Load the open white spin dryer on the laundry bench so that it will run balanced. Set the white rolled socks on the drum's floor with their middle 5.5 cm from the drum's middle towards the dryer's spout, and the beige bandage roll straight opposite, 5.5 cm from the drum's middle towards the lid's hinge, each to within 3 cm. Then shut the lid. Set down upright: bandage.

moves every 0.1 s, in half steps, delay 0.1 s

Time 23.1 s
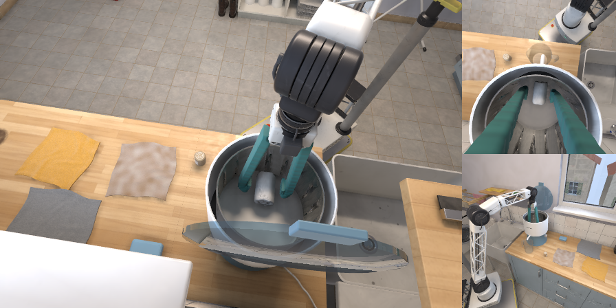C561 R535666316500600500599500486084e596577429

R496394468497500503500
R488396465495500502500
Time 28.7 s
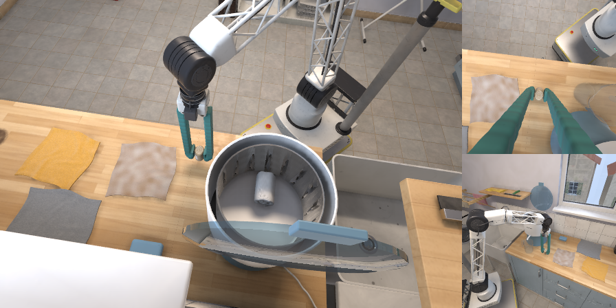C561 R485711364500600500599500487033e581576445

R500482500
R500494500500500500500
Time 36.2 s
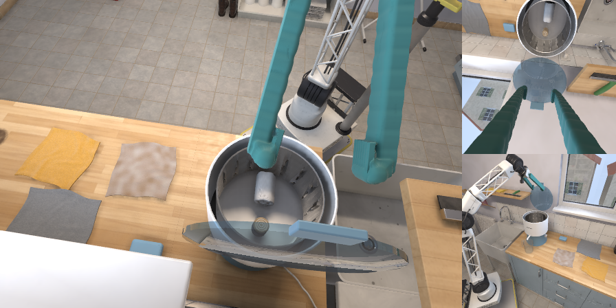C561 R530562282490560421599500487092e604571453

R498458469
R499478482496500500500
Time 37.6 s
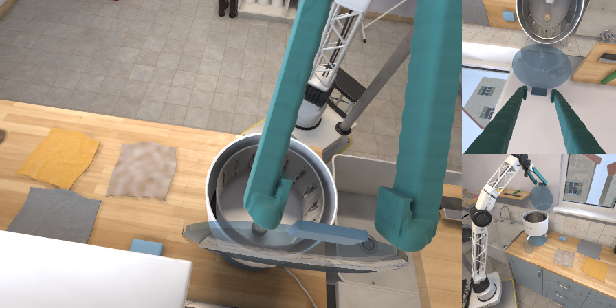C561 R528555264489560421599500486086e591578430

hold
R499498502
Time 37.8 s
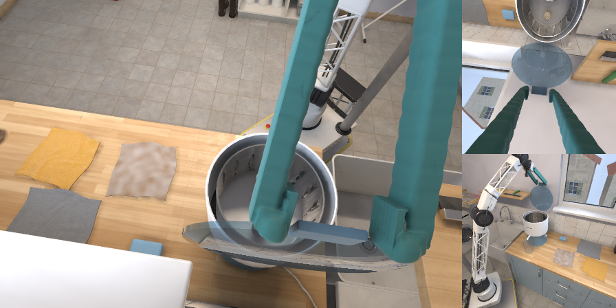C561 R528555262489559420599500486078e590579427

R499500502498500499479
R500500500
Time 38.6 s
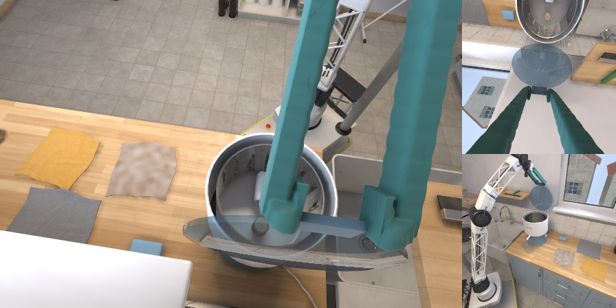C561 R528555266489559420599500486060e591578430

R513512596507500499500
R514520603509502499500
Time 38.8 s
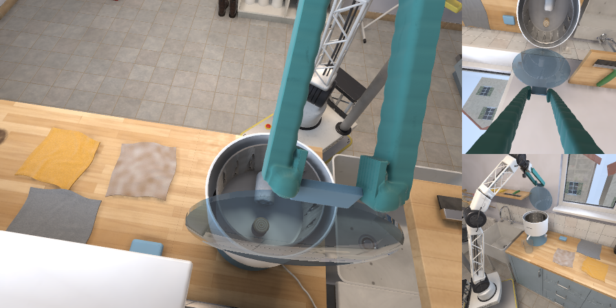C561 R529556275490560420599499487060e595575438

R513526600511502500500
R513534600511502500500
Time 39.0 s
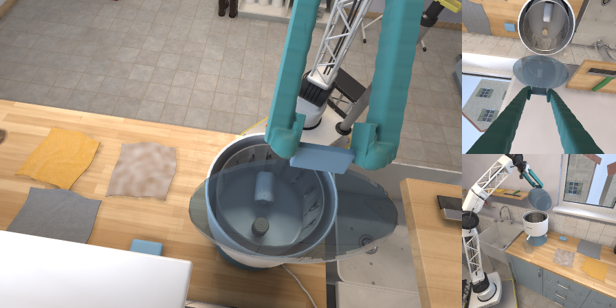C561 R531558286490562422599500487060e600572448

R513540596509500499500
R514546594509500499500
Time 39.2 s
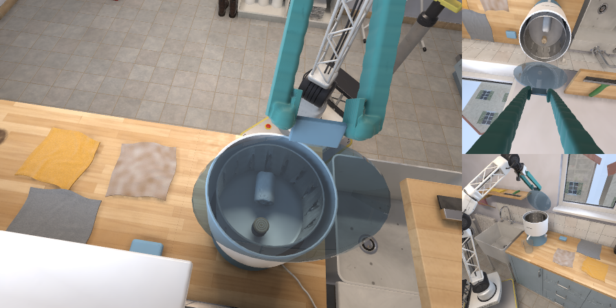C561 R532561296490563423599500487060e606570457

R513552591512502498500
R511558584512502498500
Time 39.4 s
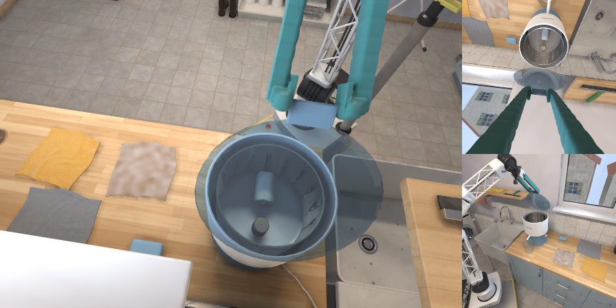C561 R534567307490565424599500487060e612568467

R511564580512500498500
R510570575511500500500
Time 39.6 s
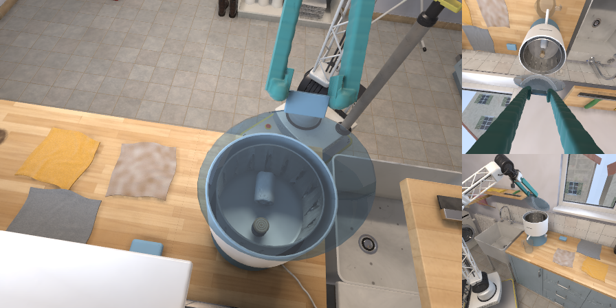C561 R535573315491567426599499487060e618568474

R510574571513502501500
R508580566513502499500
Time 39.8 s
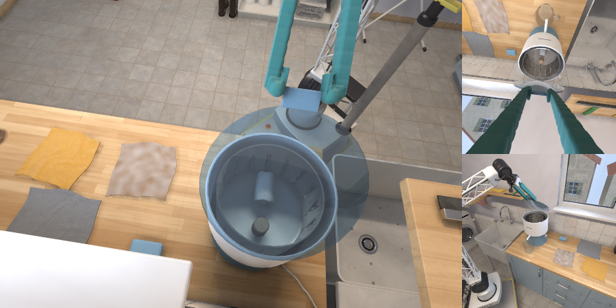C561 R536580324491568427599500487060e624568481

R508584559512500498500
R506588554512500498500
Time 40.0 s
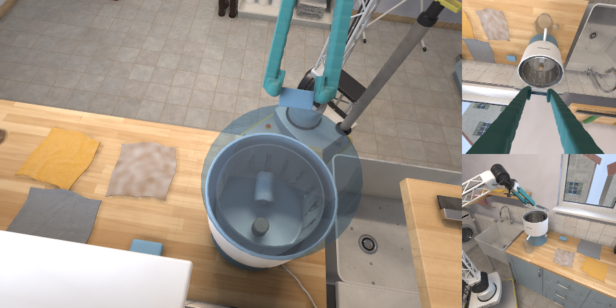C561 R537589331490570430599500486060e629568486

R506592548512500498500
R505594541512500498500
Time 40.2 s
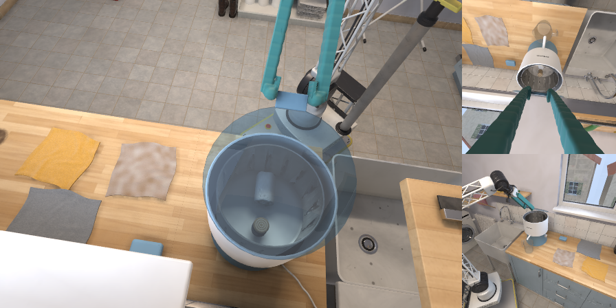C561 R538599336491572431599500486060e634568491

R505598536512500498500
R504598528512500498500
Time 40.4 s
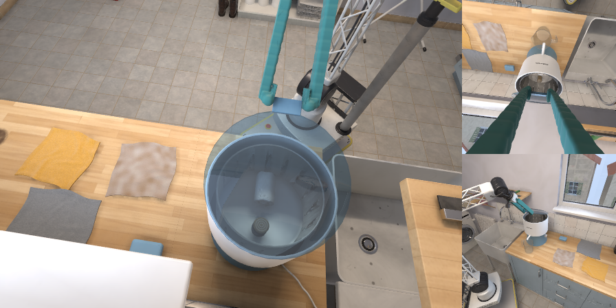C561 R539609341491573433599500486060e638569494

R502592520512500498500
R501576513512500498500
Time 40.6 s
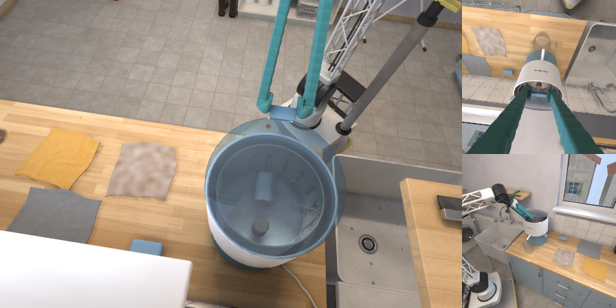C561 R539620344491575434599500486060e641569497

R501560509
R500544504507500499500
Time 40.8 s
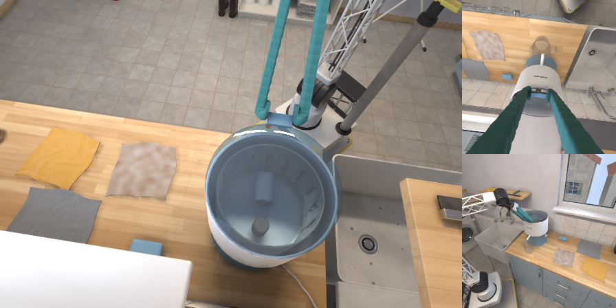C561 R539627345491577437599500486060e642570497

R501536503
R499532502
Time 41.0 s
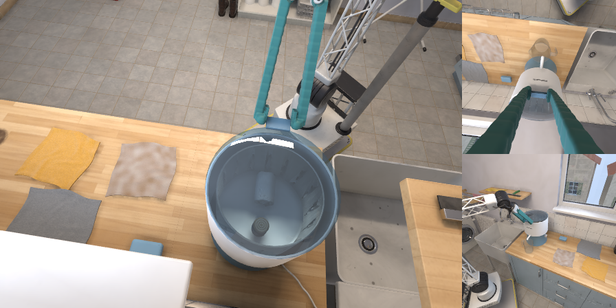C561 R539632345491578438599500486060e642570497

R500528500
R500516500503500499500
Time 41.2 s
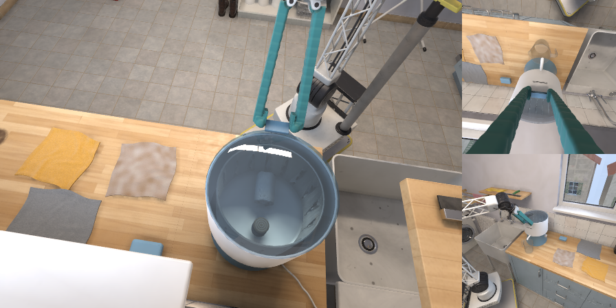C561 R539635345491578438599500486060e642570497

R500506500
hold
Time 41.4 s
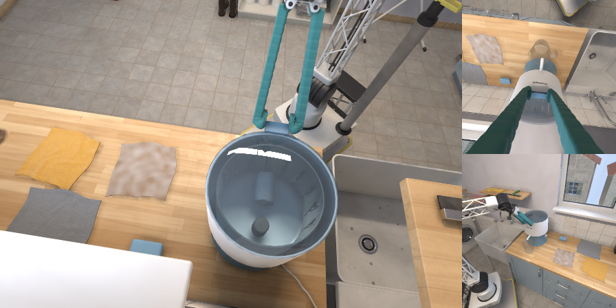C561 R539636345491579439599500486060e642570497

hold
R500506500500500500514
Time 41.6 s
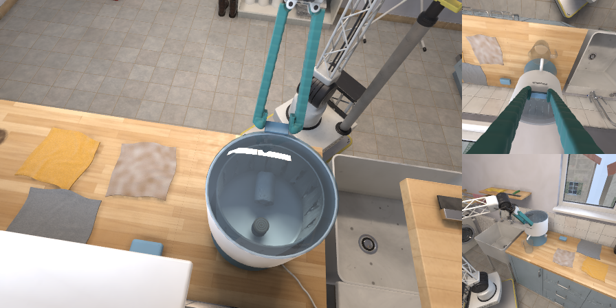C561 R539636345491579439599500486060e641569497

hold
hold
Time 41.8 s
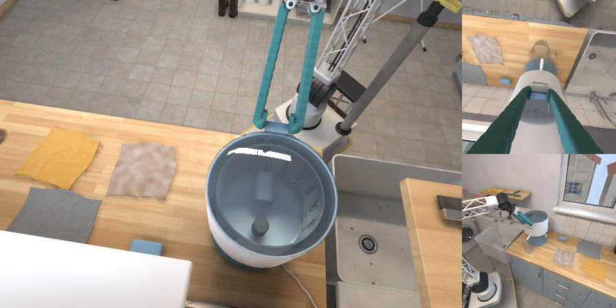C561 R539636345491579439599500486060e641570497

hold
hold
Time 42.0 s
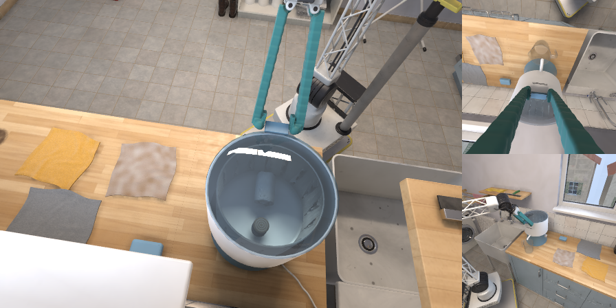C561 R539637346491579439599500486064e641570497

hold
R501486509500500500518
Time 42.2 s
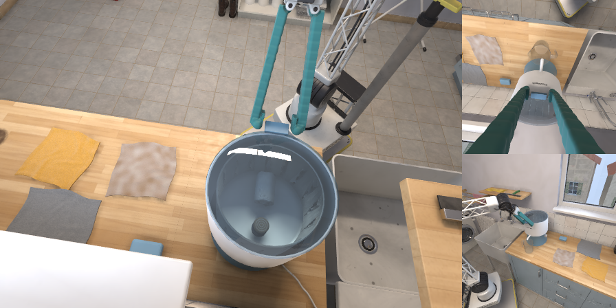C561 R539637345491579439599500486074e641570497

R502464520
R504438532
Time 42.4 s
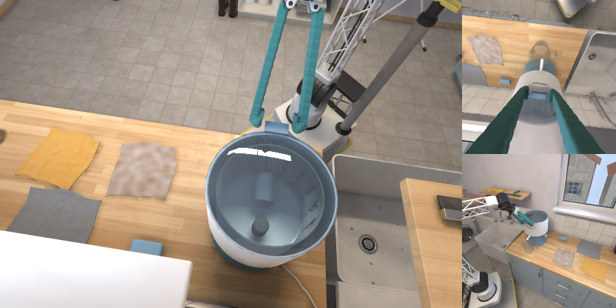C561 R539636346492579439599500486078e642570497

R505418536
R505406535
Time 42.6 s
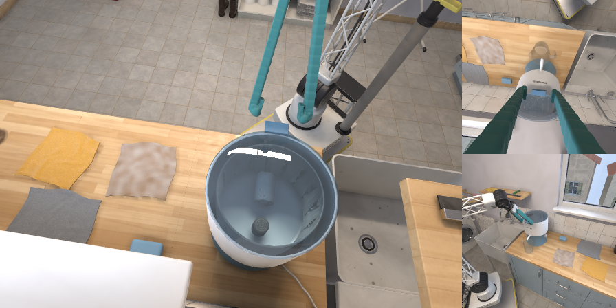C561 R540627350491579439599500486092e643570498

R504408528
R502424520
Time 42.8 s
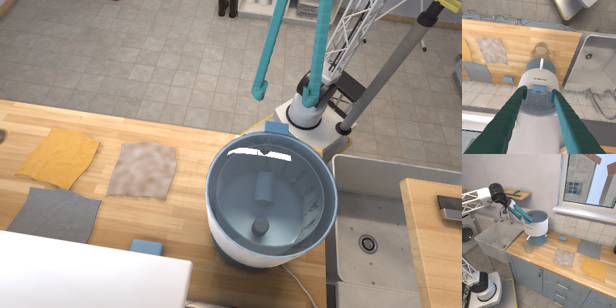C561 R540617354491579439599500486092e644570498

R501446513
R501468507
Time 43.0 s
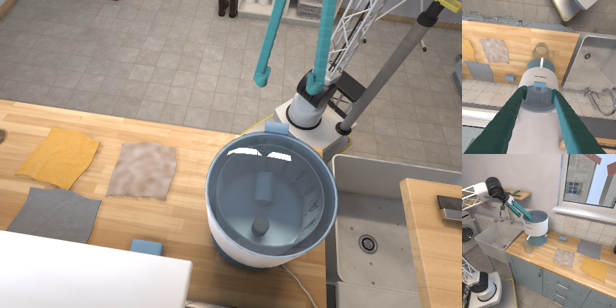C561 R541609356491579439599500486092e644570497

hold
hold
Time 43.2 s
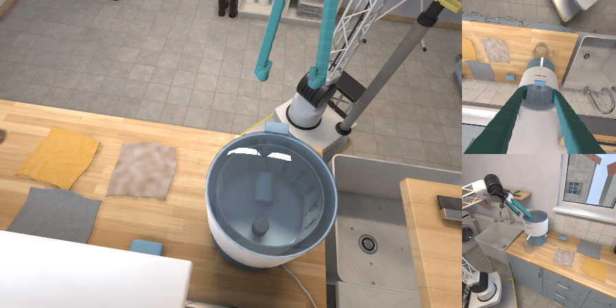C561 R541607357491579439599500486092e643570497

R500500500
hold
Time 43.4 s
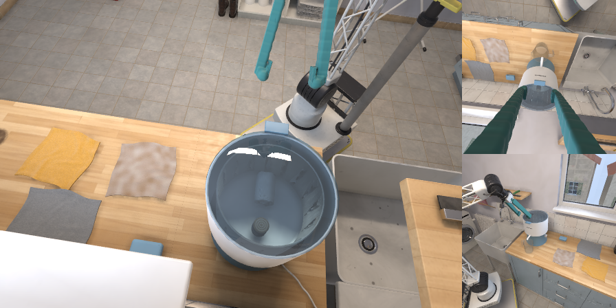C561 R541607357491579439599500486092e643570496

hold
hold
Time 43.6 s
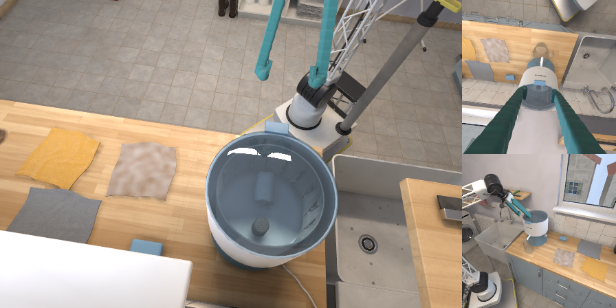C561 R541607357491579439599500486092e643570496

hold
hold
